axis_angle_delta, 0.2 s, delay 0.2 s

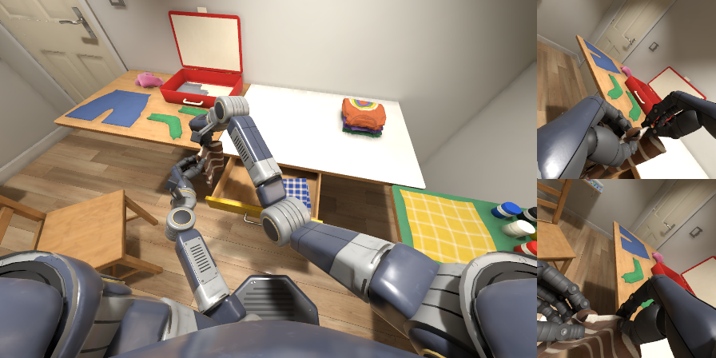R 577 229 907, 11 17 -98, 54 81 21, 0, tips 14 37 124, 22 50 126, 8 53 126, -13 47 122, -27 49 109. L 509 235 893, 88 -43 -18, -44 -90 0, 5, tips 15 -35 124, 21 -56 126, 4 -55 126, -13 -49 122, -28 -51 110. Base. Head 0 54. Camera 106 1 1351, 58 0 -81, 0 -100 0

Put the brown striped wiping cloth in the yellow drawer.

right position: 0.0 0.0 0.0; thumb: 0.6 3.8 -2.0; index: -0.3 -2.2 -1.1; middle: -0.4 -1.2 -0.7; ring: 0.0 0.0 0.0; little: 0.0 0.0 0.0
left position: -0.2 0.1 0.1; gripper: 0.2; thumb: 0.0 -0.1 0.0; index: 0.0 0.2 -0.1; middle: 0.0 0.0 -0.1; ring: 0.0 0.0 0.0; little: 0.0 -0.1 0.0
base: 0.0 0.0 0.0
head: 0.1 0.0
